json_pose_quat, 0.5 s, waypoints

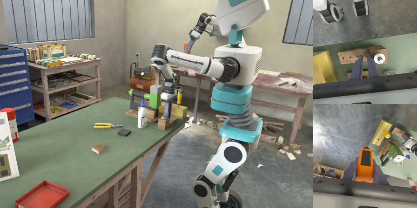R 428 -195 1166, 42 7 -91, -17 99 0, 42. L 387 111 809, 0 0 -100, 5 100 0, 15. Base. Camera -213 1430 1429, 43 -83 -35, -88 -48 5
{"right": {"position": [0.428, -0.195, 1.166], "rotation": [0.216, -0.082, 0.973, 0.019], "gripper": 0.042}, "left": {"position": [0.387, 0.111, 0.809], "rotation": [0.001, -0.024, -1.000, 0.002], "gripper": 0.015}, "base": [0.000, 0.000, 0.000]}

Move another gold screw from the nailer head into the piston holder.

{"right": {"position": [0.427, -0.194, 1.167], "gripper": 0.032}, "left": {"position": [0.448, 0.103, 0.996], "gripper": 0.021}}
